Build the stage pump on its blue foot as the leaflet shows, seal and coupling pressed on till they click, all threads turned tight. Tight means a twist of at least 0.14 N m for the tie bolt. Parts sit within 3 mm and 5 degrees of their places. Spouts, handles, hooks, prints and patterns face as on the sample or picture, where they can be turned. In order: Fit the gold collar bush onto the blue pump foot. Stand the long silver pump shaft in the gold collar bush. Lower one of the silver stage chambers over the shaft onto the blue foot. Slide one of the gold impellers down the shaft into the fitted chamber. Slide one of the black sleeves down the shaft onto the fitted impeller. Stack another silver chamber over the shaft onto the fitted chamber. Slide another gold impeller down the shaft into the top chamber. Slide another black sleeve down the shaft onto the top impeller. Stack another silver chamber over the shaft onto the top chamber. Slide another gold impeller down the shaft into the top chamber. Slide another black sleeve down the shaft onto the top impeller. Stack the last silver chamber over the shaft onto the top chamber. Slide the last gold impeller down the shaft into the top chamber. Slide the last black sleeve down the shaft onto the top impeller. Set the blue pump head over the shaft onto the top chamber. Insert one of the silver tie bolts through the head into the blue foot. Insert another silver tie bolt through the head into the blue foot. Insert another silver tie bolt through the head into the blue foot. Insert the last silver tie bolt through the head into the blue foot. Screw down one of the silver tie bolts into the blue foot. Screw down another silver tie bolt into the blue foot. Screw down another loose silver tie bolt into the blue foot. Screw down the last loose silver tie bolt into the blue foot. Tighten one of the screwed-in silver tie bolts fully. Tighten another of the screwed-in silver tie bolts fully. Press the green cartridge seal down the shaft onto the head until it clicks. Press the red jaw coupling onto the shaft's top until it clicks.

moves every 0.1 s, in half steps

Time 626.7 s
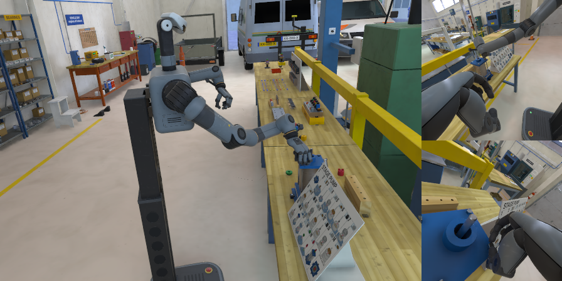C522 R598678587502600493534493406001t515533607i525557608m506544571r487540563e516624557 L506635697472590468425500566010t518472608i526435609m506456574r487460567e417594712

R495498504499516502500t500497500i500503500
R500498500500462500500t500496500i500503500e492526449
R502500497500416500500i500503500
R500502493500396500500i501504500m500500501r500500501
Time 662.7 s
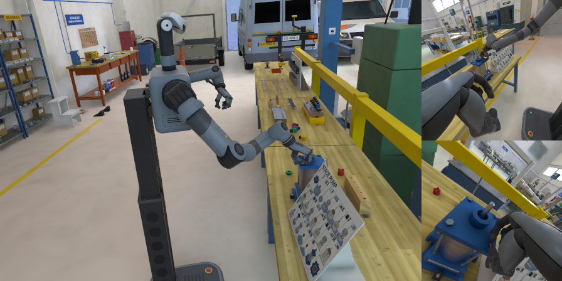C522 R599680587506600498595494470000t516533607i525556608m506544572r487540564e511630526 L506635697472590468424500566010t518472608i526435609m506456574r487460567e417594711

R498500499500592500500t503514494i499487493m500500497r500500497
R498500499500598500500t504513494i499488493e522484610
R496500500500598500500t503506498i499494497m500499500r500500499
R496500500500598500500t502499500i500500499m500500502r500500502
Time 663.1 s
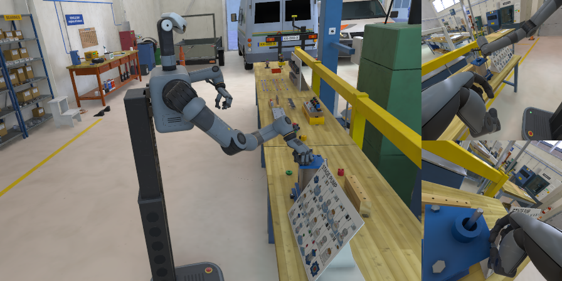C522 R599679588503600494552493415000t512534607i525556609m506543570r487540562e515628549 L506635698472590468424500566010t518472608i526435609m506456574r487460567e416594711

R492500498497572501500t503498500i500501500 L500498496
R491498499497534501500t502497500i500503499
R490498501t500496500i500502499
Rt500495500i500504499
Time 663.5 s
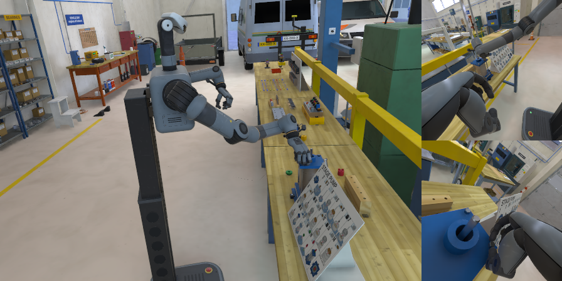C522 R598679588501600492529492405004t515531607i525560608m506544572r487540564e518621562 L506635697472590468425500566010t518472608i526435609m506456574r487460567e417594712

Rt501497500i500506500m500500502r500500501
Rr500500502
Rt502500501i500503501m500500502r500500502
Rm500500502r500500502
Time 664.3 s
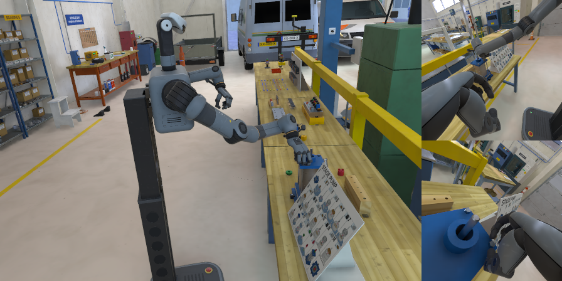C522 R598679588501600493530492405009t517529607i526565609m506544575r487540566e518620562 L506635697472590468425500566010t518472608i526435609m506456574r487460567e417594712

hold
R502498497502460501500
R501498494502418501500
R497500489500398500500
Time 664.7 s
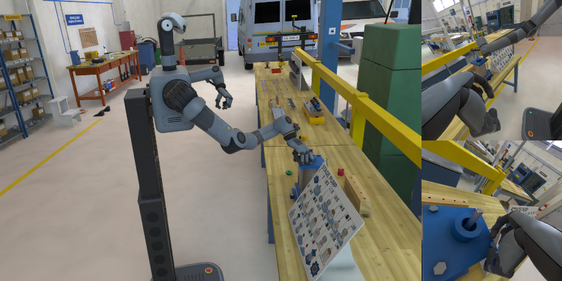C522 R599679588503600494563494423009t517528607i526565609m506544575r487540566e515627552 L506635698472590468424500566010t518472608i526435609m506456574r487460567e417594712

R498498492500396500500t501501500i500498500
R503500495500396500500t500504500i499495500
R507502500500400500500
R506502501501436498500t500503500i500495500
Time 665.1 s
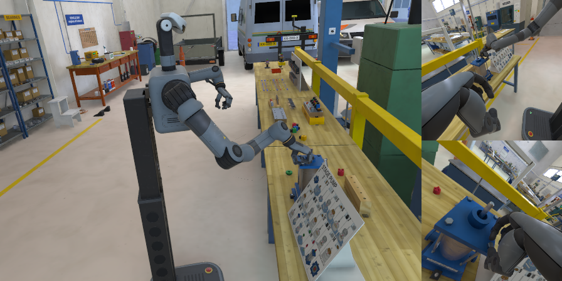C522 R599679587506600497598494484004t517532607i525561609m506544575r487540566e510632528 L506635697472590468425500566010t518472608i526435609m506456574r487460567e417594712

R502502501503480499500i499495500
R500500500502502501500t500497500i500499500 L499500502
R500500500502510501500t501501499i500498498m500500499r500500499
R500502500500542500500m500500498
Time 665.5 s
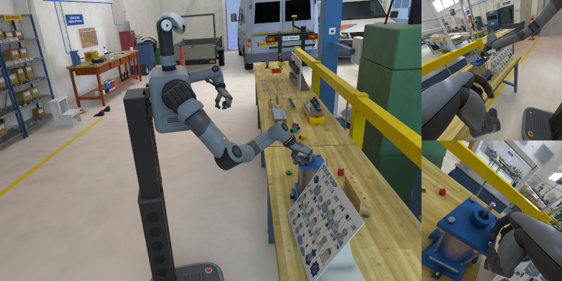C522 R599679587506600498598494480003t517531607i525558608m506544575r487540566e509632526 L506635697472590468425500566010t518472608i526435609m506456574r487460567e417594712

R498502499500576500500t501505499i500496498m500500497r500500498
R496500502500594500500t500503499e526486596
R495500504500600500500i500498500e537468600
R498500503498600499500t501501500i500499500m500500501
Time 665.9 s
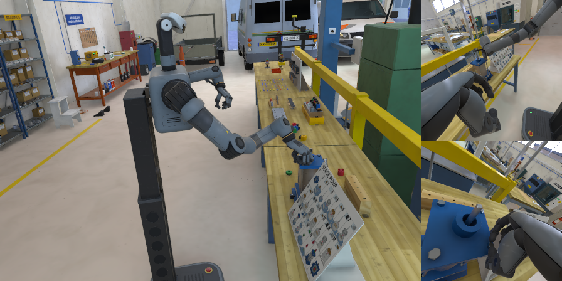C522 R599679587504600495563494423002t516532607i525557608m506544572r487540564e513630544 L506635697472590468425500566010t518472608i526435609m506456574r487460567e417594712

R498500503497596501500t501499500i500500499r500500501
R495498504497566501500t502499500i500502499
R495498504499524502500t502498500
R500498500500470500500t501497500i500502500
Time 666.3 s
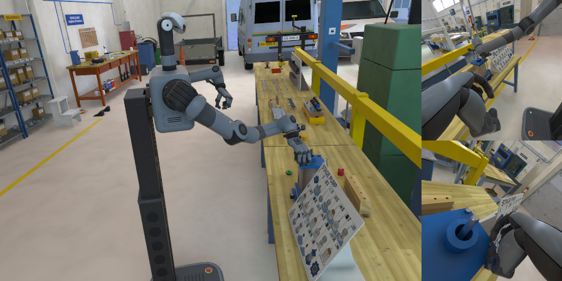C522 R598679588501600493534493406005t517531607i525560608m506544573r487540565e518621561 L506635698472590468424500566010t518472608i526435609m506456574r487460567e417594712

R502498497501424498500i500502500
R499500495500402500500i500502500e473552376
R499498495500396500500t500501501i500500502m500500502r500500501
R504502498500396500500t500504501i500497502
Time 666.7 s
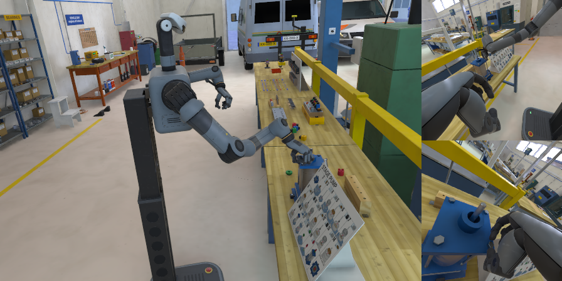C522 R598679587505600496587494451007t518529607i525561609m506544574r487540566e513631538 L506635697472590468425500566010t518472608i526435609m506456574r487460567e417594712

R507502500500398500500i500496501r500500501
R507502500500432500500t500505500i500495500
R503500499
R500500500503500499500t500506497i499494496m500500499r500500499e503496495
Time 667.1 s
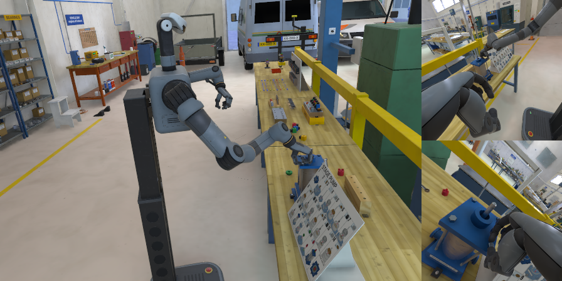C522 R599679587506600498599494488001t518532608i525557610m506544575r487540566e510631524 L506635697472590468425500566010t518472608i526435609m506456574r487460567e417594712

R500500500502510501500t502515492i499486490m500500497r500500497
R500500500500540500500t503518490i499483488
R498500499500574500500t503516491i499485489m500500497r500500497
R498500499500594500500t504517491i499484489m500500497r500500497
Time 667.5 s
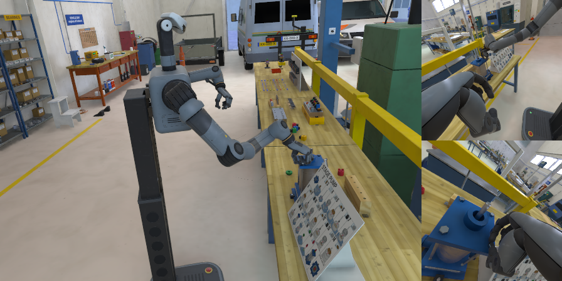C522 R599679587505600497587494452000t515534607i525556609m506544572r487540563e511631532 L506635697472590468424500566010t518472608i526435609m506456574r487460567e417594712

R497500498500598500500t504514492i499487491e522482610
R496500500498598499500t503506497i499494497m500499500r500500501
R496500500500596500500t503500500i500499500m500500502
R493500500500566500500t504499500i500501500
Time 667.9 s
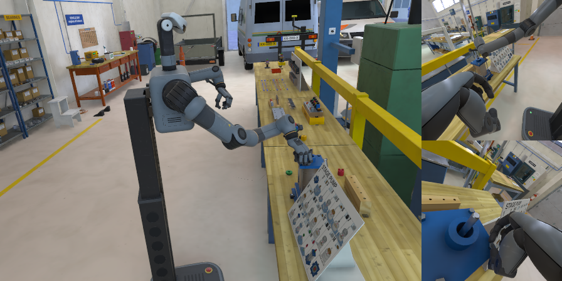C522 R598679587502600494536493407001t513533607i525557609m506543571r487540563e516624557 L506635697472590468425500566010t518472608i526435609m506456574r487460567e417594712

R494498503500528500500t504498500i500502500
R496496502t502497500i500502499
R499490502t501495500i500504499
R499482502i501507499m500500501r500500502
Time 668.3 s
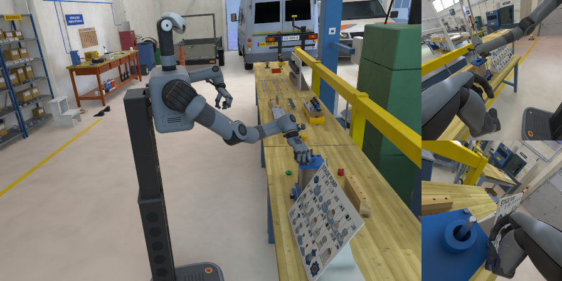C522 R598678587501600493530493405006t516529607i525561608m506544572r487540563e517622561 L506635697472590468425500566010t518472608i526435609m506456574r487460567e417594712

R500476500t501497500m500500502
R500466500i500503501m500500502r500500502
R503456499r500500502
R501454498t501500500m500500501
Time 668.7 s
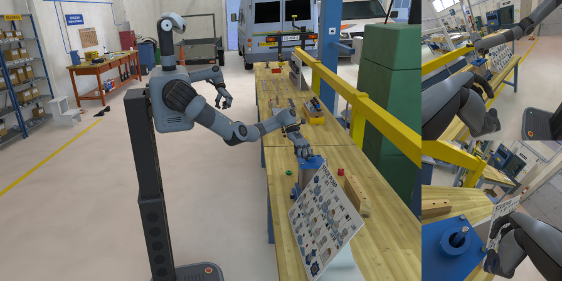C522 R598670588501600493531493405010t517528607i526565609m506544574r487540566e518622560 L506635697472590468425500566010t518472608i526435609m506456574r487460567e417594712

R501458498
R500472500
hold
hold
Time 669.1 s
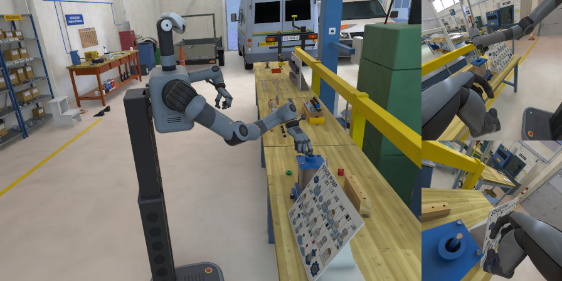C522 R598665588501600493531493405010t517528607i526565609m506544575r487540567e519621559 L506635697472590468425500566010t518472608i526435609m506456574r487460567e417594712

hold
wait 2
R497498498
hold
hold
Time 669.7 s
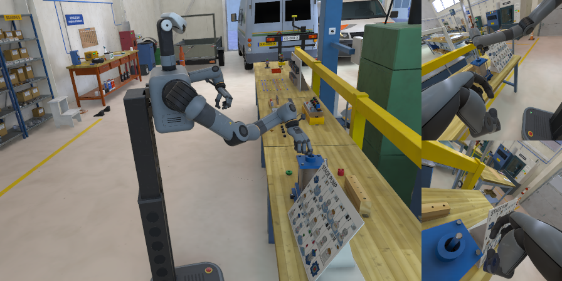C522 R598665588501600493531493405010t517528607i526565609m506544575r487540567e519622559 L506635697472590468425500566010t518472608i526435609m506456574r487460567e417594712

hold
R501498498500496500500
R504496498500490500500
R508490498498484499500e506504478
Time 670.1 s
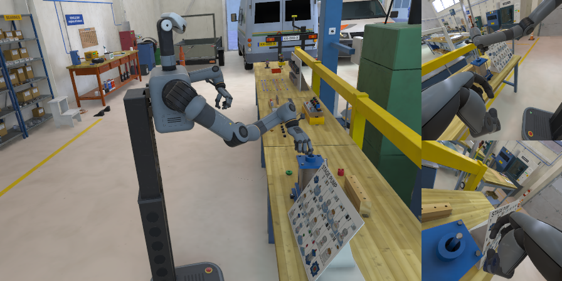C522 R598664587502600493535493407010t517528607i526565609m506544575r487540567e518622558 L506635697472590468425500566010t518472608i526435609m506456574r487460567e417594712

R513486498498476499500e507504472
R515482497500468500500
R518480497502464501500
R518478497500464500500
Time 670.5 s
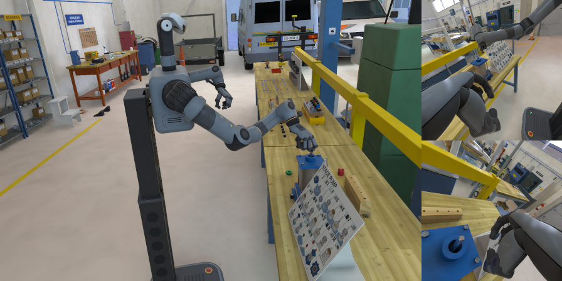C522 R602660587503600494556493418010t517528607i526565609m506544575r487540567e519623551 L506635697472590468425500566010t518472608i526435609m506456574r487460567e417594712

R518478497500464500500
R518480497500464500500
R520480498500464500500
R521480496500464500500
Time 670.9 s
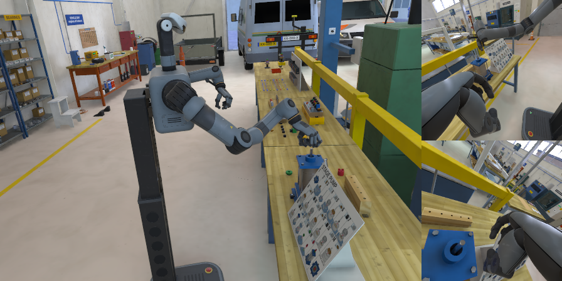C522 R606656586504600495576493436010t517528607i526565609m506544575r487540567e520624543 L506635697472590468425500566010t518472608i526435609m506456574r487460567e417594712

R521482496501464498500
R523486497503464499500
R525492496500462500500
R526496494500462500500
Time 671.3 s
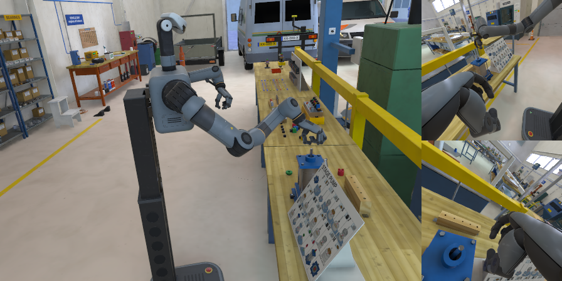C522 R611654586506600496591493460010t517528607i526565609m506544575r487540567e521623536 L506635697472590468425500566010t518472608i526435609m506456574r487460567e417594712

R526498494500464500500e506488466
R527498497501464498500e507486467
R529500498501464498500
R528502495502464501500
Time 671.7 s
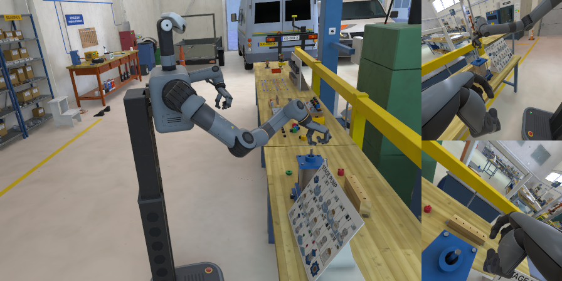C522 R617654585506600498599493485010t517528607i526565609m506544575r487540567e522620530 L506635697472590468425500566010t518472608i526435609m506456574r487460567e417594712

R529498494502464501500
R528498495501464498500
R525502496501464498500
R520508498500462500500
